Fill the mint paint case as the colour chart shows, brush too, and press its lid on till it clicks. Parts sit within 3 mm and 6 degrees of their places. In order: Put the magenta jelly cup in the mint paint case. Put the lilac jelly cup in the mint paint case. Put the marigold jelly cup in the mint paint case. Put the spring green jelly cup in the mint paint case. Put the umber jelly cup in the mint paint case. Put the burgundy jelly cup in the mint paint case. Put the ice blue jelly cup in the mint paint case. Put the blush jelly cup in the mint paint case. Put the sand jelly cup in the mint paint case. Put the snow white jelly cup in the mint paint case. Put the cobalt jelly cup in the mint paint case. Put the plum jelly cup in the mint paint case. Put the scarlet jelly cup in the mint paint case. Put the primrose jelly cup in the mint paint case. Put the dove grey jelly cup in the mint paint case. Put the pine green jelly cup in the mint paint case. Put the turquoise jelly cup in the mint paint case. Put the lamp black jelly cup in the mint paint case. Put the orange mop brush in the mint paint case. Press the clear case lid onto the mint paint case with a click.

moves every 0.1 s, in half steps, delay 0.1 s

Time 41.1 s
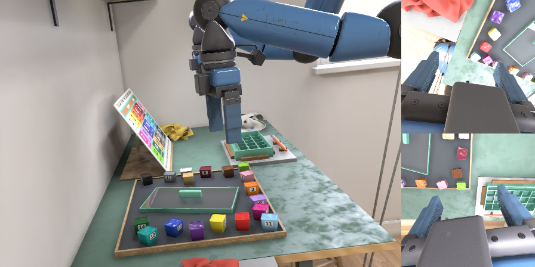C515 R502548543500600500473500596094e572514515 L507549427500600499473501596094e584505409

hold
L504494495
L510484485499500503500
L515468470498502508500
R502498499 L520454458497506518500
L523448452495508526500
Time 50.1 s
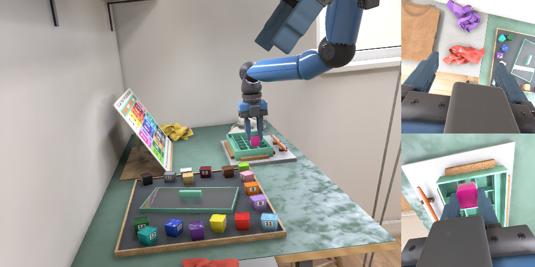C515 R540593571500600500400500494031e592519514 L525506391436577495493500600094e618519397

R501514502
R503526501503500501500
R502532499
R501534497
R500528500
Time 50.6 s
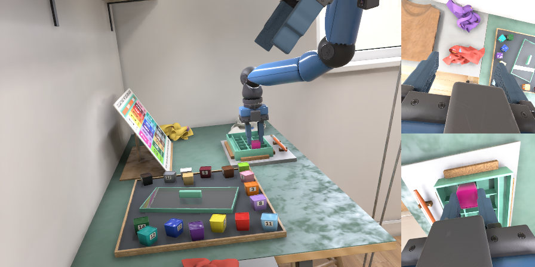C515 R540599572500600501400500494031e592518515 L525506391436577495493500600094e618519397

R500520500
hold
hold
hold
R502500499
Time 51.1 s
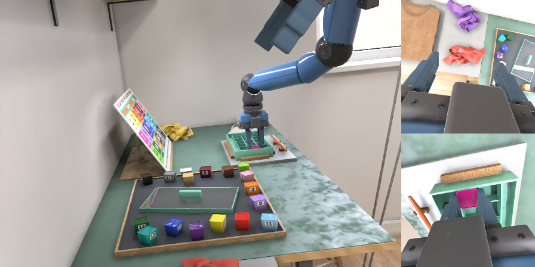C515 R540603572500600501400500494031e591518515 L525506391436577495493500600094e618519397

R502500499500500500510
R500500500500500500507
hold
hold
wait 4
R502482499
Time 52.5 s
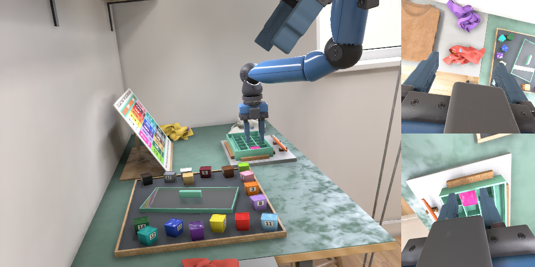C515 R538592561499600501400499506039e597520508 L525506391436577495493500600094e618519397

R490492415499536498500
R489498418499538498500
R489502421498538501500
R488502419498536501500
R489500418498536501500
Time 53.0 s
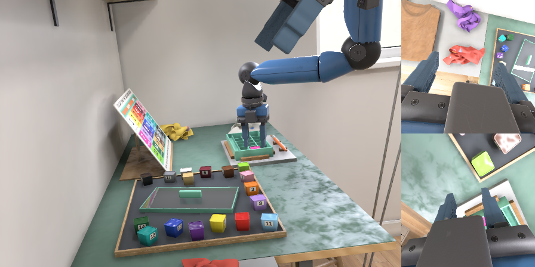C515 R536591538500600501408500540044e605520501 L525506391436577495493500600094e618519397

R489500418498536501500
R489500418498536501500
R488500419498536501500
R489500421498538501500
R488500419498538501500
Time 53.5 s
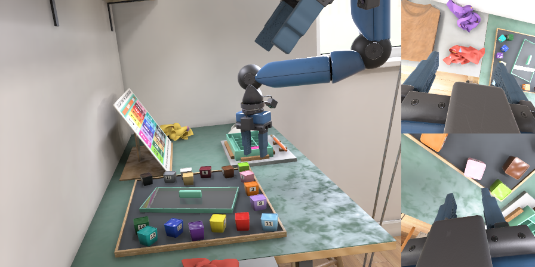C515 R533591516500600501428499569044e610520501 L525506391436577495493500600094e618519397

R489500418497536499500
R489500418497536499500
R488500419498536501500
R487500418498536501500
R487500418498536501500
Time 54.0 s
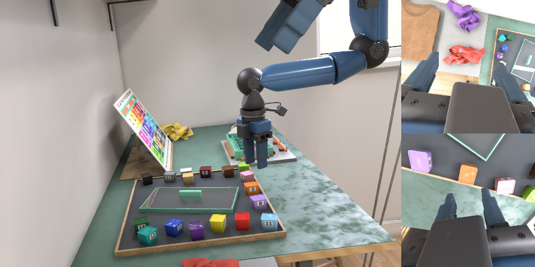C515 R530591493500600501456499590044e608520502 L525506391436577495493500600094e618519397

R488504417498536501500
R488514419497530499500
R488524428497520499500
R491528452498512501500
R496528477
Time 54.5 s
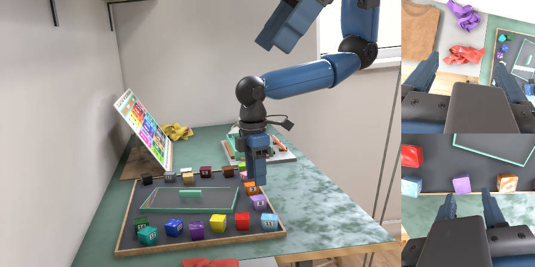C515 R527596474500600501479499598044e601520501 L525506391436577495493500600094e618519397

R499516494
hold
R500500500
hold
R502502499
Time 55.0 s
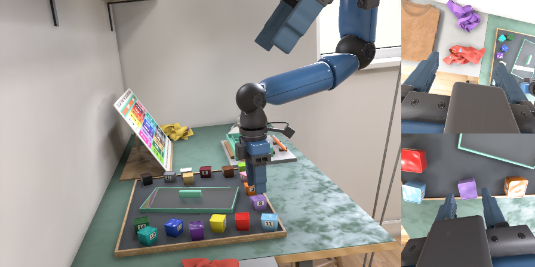C515 R527598473500600500479500598044e600520500 L525506391436577495493500600094e618519397

R502510499
R503518501
R501524502
R500528500
R500522500
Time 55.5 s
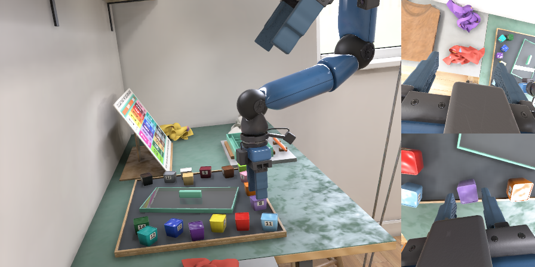C515 R527604473500600500479500598044e598520500 L525506391436577495493500600094e618519397

R500514500
hold
R500502500
R500500500500500500483
hold
hold
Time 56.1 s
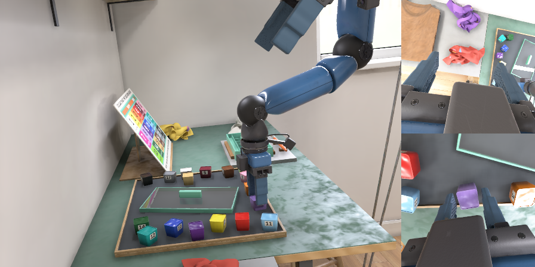C515 R527606473500600500479500598044e598520500 L525506391436577495493500600094e618519397

hold
hold
hold
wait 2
R503482501500500500490
R502460503
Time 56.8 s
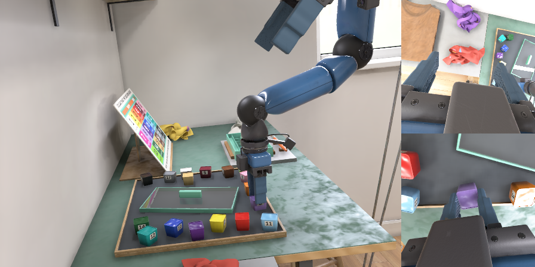C515 R527605473500600500479500598032e598520500 L525506391436577495493500600094e618519397

R503444517500496500500
R505438536500490500500
R508450565500480500500
R509468587502470499500
R511484593502466499500
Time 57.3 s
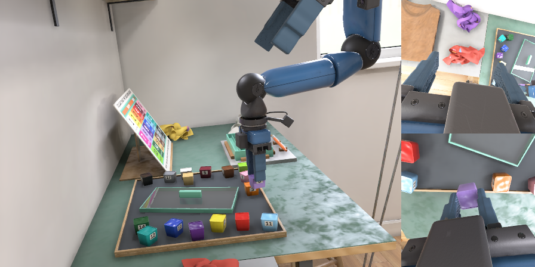C515 R529591484500600499468501595031e606520502 L525506391436577495493500600094e618519397

R511494593502464499500
R511500593503462501500
R511500593503460501500
R510500592502460499500
R510500592502462499500
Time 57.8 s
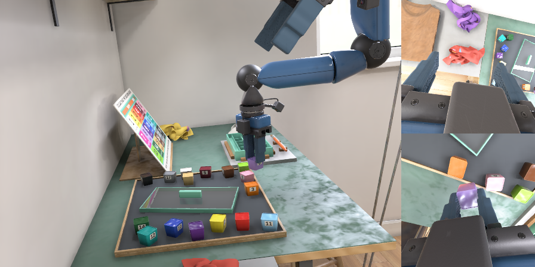C515 R531590509500600499437501577031e610520501 L525506391436577495493500600094e618519397

R511502593503462501500
R512502592503462501500
R512500592502462499500
R511500593502462499500
R508500593501462502500
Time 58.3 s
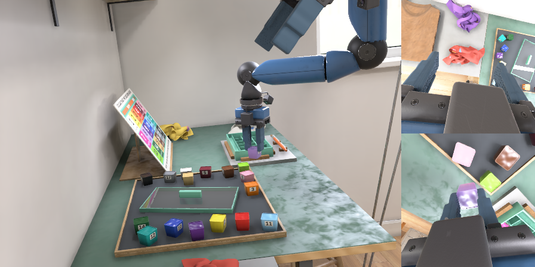C515 R534590535500600499413500550031e605520501 L525506391436577495493500600094e618519397

R510500592501460502500
R511500593502460499500
R512500595502462499500
R512500595502462499500
R512500595502462499500
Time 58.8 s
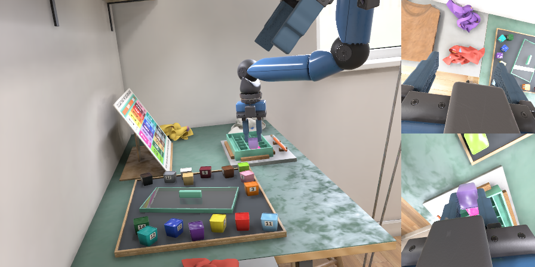C515 R537590560500600499401500515031e595519509 L525506391436577495493500600094e618519397

R511502593503470501500
R510504585503480501500
R508512558502488499500
R505518532
R501512513
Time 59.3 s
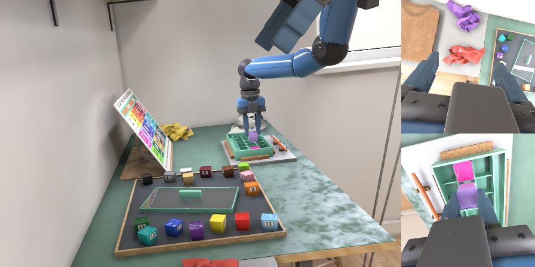C515 R539593581500600500400500494031e588517521 L525506391436577495493500600094e618519397

hold
R499498498
hold
R500502500
R500514500
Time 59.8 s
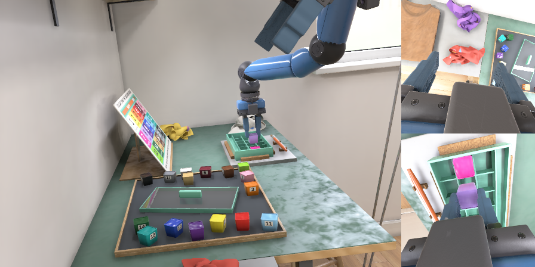C515 R539594581500600500400500494031e588517521 L525506391436577495493500600094e618519397

R500524500
R501532497
R501534497
R500528500
R500518500500500500510
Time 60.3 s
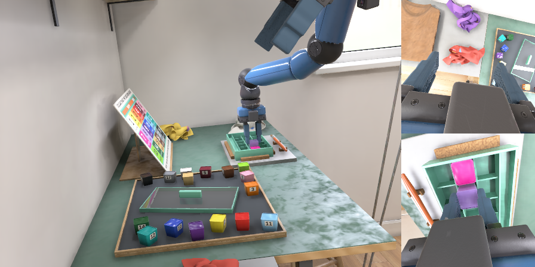C515 R539601581500600500400500494031e587516523 L525506391436577495493500600094e618519397

R500510500500500500507
R500502500
hold
hold
hold
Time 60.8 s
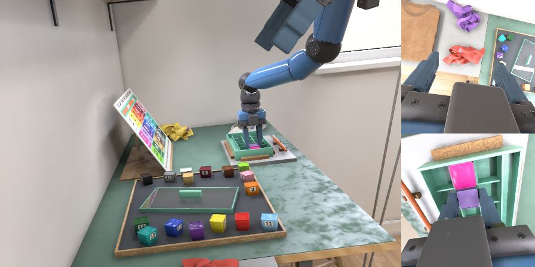C515 R539603581500600500400500494038e586516523 L525506391436577495493500600094e618519397

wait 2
R500482500
R500464496
R496454473
R494454446500500500509
R490466423500498500500
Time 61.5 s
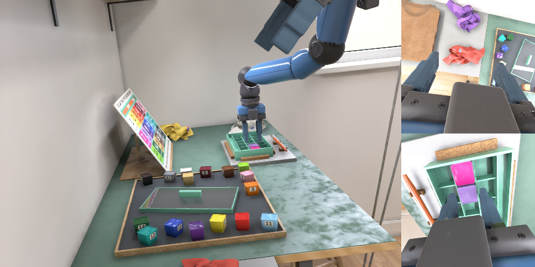C515 R539595577500600500400500494038e590518517 L525506391436577495493500600094e618519397

R484480405
R482492397500498500500
R482498394498498501500
R482500394498498501500
R483500396498498501500
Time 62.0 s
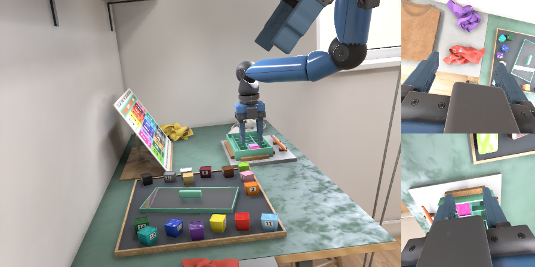C515 R534591551500600501400500492047e600520504 L525506391436577495493500600094e618519397

R483502396498498501500
R482502394497498499500
R482500394497498499500
R482500394498496501500
R482502394
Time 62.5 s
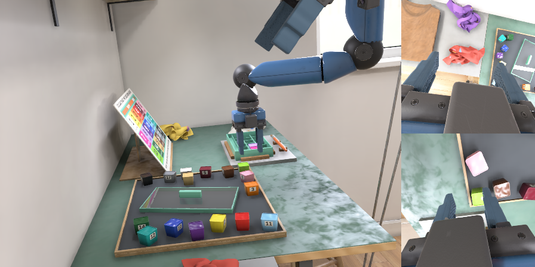C515 R530591522500600501400500490047e606520501 L525506391436577495493500600094e618519397

R482506397
R484516410
R488524424497498499500
R492528451
R497528479
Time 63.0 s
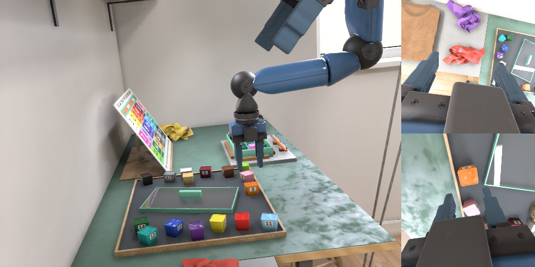C515 R526595498500600500401500488047e604520502 L525506391436577495493500600094e618519397

R499518494
hold
hold
hold
R502508499
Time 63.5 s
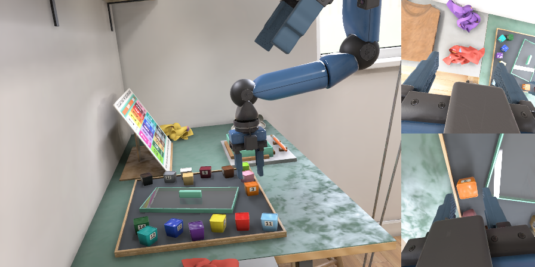C515 R526598496500600500401500488047e603520502 L525506391436577495493500600094e618519397

R502518499
R502526499
R500528500
R500524500
R500514500
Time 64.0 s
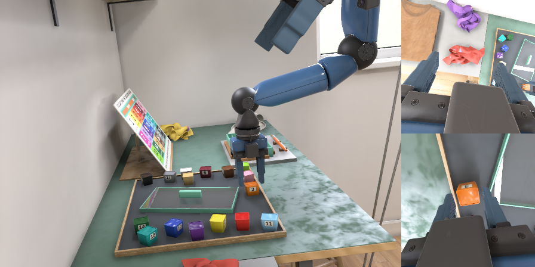C515 R526605496500600499401500488047e601520502 L525506391436577495493500600094e618519397

R500506500501500502500
hold
hold
R500500500500500500484
hold
hold
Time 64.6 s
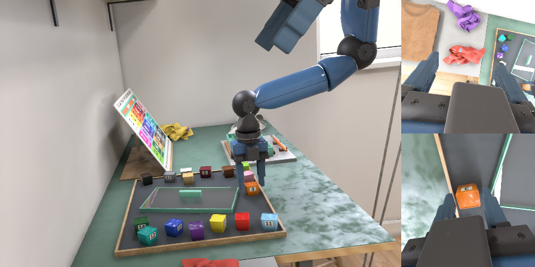C515 R526606496500600500401500488047e601520502 L525506391436577495493500600094e618519397

R500498500
hold
hold
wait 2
R500480500500500500490
R500460504
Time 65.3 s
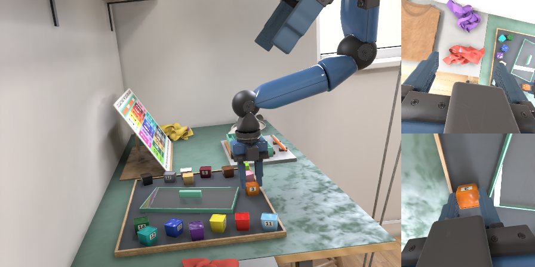C515 R526605496500600500401500488035e602520502 L525506391436577495493500600094e618519397

R501446518500506500500
R504440535500512500500
R504452555500522500500
R504470570501532497500
R503484572501536497500
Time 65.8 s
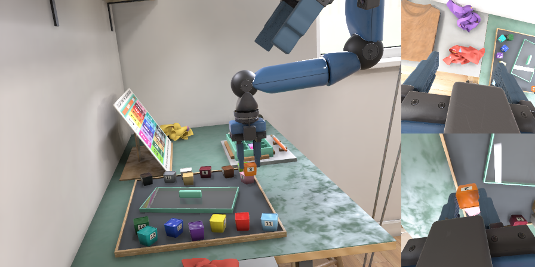C515 R526592506499600499400499501035e605520502 L525506391436577495493500600094e618519397

R502492571502538499500
R502498571501540502500
R502500571500538500500
R504498570502538499500
R504498570502538499500
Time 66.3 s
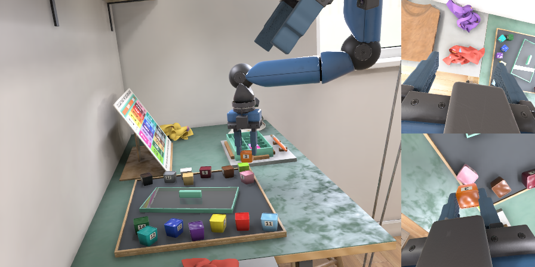C515 R527590525500600499407500537035e602520502 L525506391436577495493500600094e618519397

R505500571502538499500
R502500571502538499500
R504500570500538500500
R504498570501538502500
R504498570503538501500
